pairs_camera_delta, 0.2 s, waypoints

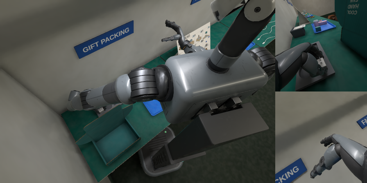R 175 -377 911, -96 -22 18, 23 -97 8, 96, tips 17 -13 122, 29 106 123, 6 107 125, -18 107 121. L -272 138 1087, 19 75 63, -83 46 -30, 32, tips 18 -22 123, 26 -71 125, 6 -70 124, -14 -43 57. Base. Camera 1838, 2 -50 -87

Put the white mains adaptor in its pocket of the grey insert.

R: position x=+1 y=+0 z=-1 rotation rx=+0.1 ry=-0.1 rz=+0.0 | L: position x=-2 y=+0 z=-1 rotation rx=-0.1 ry=-0.4 rz=+0.2 grip=-15 thumb thumb_x=+3 thumb_y=-24 thumb_z=-7 index index_x=-1 index_y=+13 index_z=-3 middle middle_x=+0 middle_y=+12 middle_z=-4 ring ring_x=+0 ring_y=+0 ring_z=+0 | base forward=+0 left=+0 turn_left=+0.0
